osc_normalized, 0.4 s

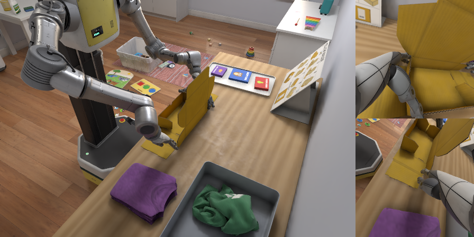R 619 -336 822, -7 -34 -94, 20 92 -34, 41, tips 30 104 101, 29 155 104, 5 168 108, -19 153 110. L 594 80 813, -8 -75 -65, -97 -9 23, 104, tips 6 40 114, 34 -135 122, 10 -137 130, -19 -154 108. Base. Camera 1020 -849 1633, -36 64 -68, 87 49 0

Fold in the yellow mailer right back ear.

[0.233, 0.208, -0.111, 0.000, -0.001, -0.092, 0.23, 0.000, 0.000, 0.000, 0.000, 0.000, 0.000, -0.001, -0.017, 0.019, 0.000, 0.000, 0.000, 0.003, 0.003, -0.003, 0.000, 0.000, 0.000, -1.00, 0.000, 0.000, 0.000, 0.000, 0.000, 0.000, 0.000, 0.000, 0.000, 0.000, 0.000, 0.000, 0.000, 0.000, 0.000]
